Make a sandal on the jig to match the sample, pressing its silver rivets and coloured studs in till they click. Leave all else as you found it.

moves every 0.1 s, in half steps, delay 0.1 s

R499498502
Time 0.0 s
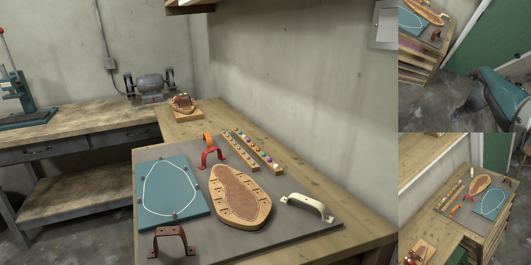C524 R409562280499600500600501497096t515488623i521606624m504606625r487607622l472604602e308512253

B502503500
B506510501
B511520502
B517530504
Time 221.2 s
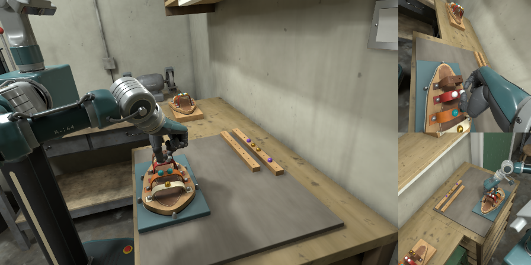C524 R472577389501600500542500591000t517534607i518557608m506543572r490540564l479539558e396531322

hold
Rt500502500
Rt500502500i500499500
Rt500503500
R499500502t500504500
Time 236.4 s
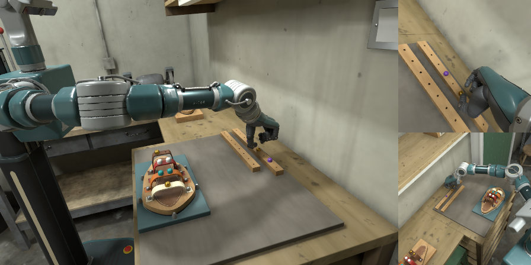C524 R539592421500600501580500561008t518530607i518564607m506543574r490540566l478539559e448530368

R499518502
R498512503
hold
hold
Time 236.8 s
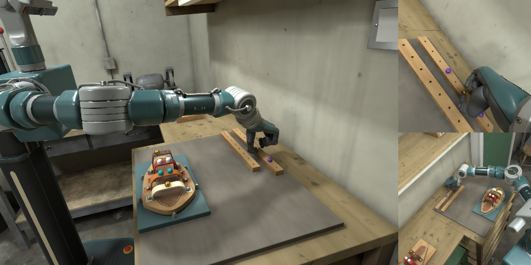C524 R539596421500600501580500561008t518530607i518564607m506543574r490540566l478539559e449532369

hold
R497498501t500505500i501495501
hold
Ri501495500
Rt500498499i501494499
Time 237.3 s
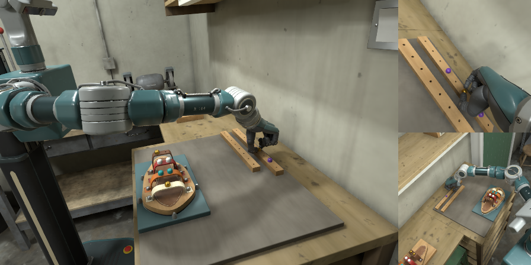C524 R539596421500600500580500561003t518533607i519560608m506543574r490540566l478539559e448532369

hold
Rt500500499i500499499
R497496501t500505498i499499498m500500498r500500498l501501499
R497492501t501507498i500498498m500500497r500500497l501501497
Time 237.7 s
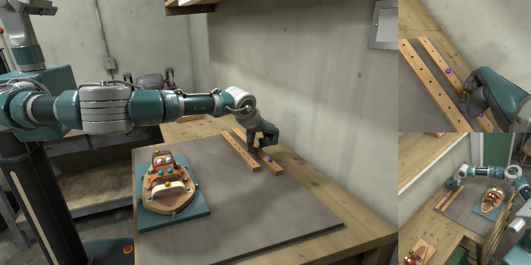C524 R539596421500600500580500561003t518532606i519557608m506543574r490540566l478539559e448532369

R496486502t500504498m500500497r500500497
R496480502t500502499m500500497r500500497l501500498
R496472502i500497499m500500497r500500497l500500498e499486502
R490464500m500500497e495476497
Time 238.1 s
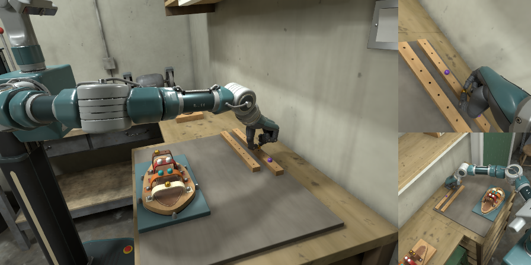C524 R539592421500600501580500561002t518533606i519558608m506544570r490540562l479540556e448531368

R467460492498494499500r500501498l500501499
R439460483500488500500r500501499
R417466473500482500500
R402470470500476500500i501496498
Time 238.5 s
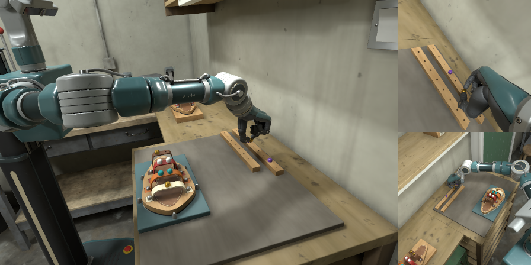C524 R530584418500600501576500565002t518533606i518558608m506544568r490541560l479541554e444525361

R398474469500474500500t500503498m500501499r500501499l500500499e439492422
R396474471499474502500t500504498i501495498m500501498r500501498l500500498e438492431
R396474471499474502500i501495497m500500497r500501498e436496437
R396474471499474502500t500505498i501494497m500500497r500501498l500501498
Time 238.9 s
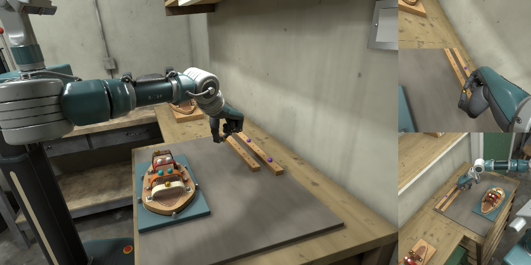C524 R508578411501600500562499578003t518533606i519558608m506545566r490542559l478541553e431522344

R398474469499474502500r499501498
R398474469499472502500
R398474469502472501500m500501499l500500499
R401474472502476501500e429514459
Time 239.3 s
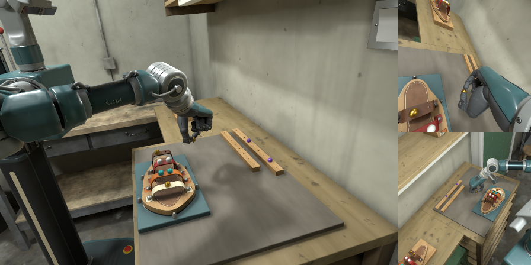C524 R486573404501600500545500589003t518533607i519557608m506545564r490543557l478542552e415524332

R415482476499482502500e436506469
R435494482499490502500
R463512490
R485522497t500504497i500495497r500500499
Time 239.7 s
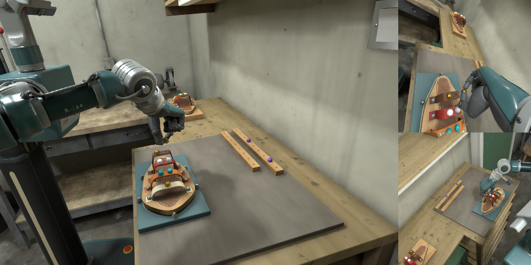C524 R470570399501600500536499593003t518533607i519557608m506545563r489543556l478541551e402526324

R496518502t500502498i500497498m500499501r501500500l501500501
R499506502t500502499m500499502r500499502l501500502
Rm500499503r500499503l501499502
Rm500500503l501499502
